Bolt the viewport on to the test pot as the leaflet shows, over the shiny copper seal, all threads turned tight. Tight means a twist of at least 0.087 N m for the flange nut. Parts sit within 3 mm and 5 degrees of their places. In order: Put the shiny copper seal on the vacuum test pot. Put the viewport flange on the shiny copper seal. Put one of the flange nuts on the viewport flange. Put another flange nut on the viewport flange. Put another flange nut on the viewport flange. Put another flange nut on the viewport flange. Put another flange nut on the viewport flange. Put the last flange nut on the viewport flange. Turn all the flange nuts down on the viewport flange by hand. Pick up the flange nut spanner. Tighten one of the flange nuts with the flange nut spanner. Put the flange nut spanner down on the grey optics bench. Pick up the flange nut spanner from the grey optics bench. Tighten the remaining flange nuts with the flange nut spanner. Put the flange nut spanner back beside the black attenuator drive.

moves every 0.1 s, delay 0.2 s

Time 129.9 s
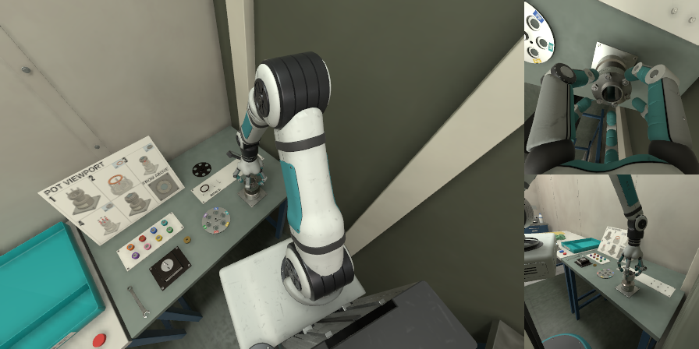C553 R492690385500600500597500525072t500456646i542486647m526536647r474536647l458486647e516547326

R501500500500449500500
R501499499500448500500
R501499499500448500500
R501499499500449500500
R501499500500449500500
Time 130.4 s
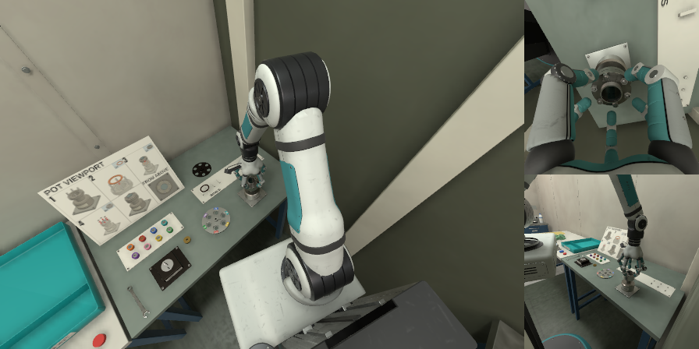C553 R492690385500600500533500594072t500456646i542486647m526536647r474536647l458486647e516547326

R501499500500449500500
R502500499500449500500
R502500499500449500500
R501499499500449500500
R501499500500449500500
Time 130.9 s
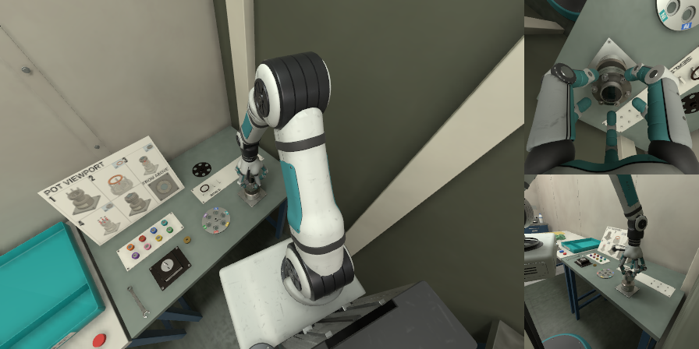C553 R492690385500600500441500581072t500456646i542486647m526536647r474536647l458486647e516547326

R501499500500449500500
R501499499500449500500
R501499499500448500500
R501499499500448500500
R501499500501449500500
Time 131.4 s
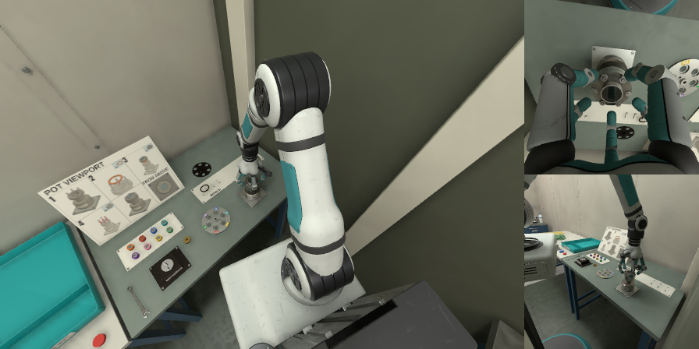C553 R492690385500600500400500497072t500456646i542486647m526536647r474536647l458486647e516547326

R501499500501449500500
R501499499500449500500
R501500499500449500500
R501500499500449500500
R501500499500452500500
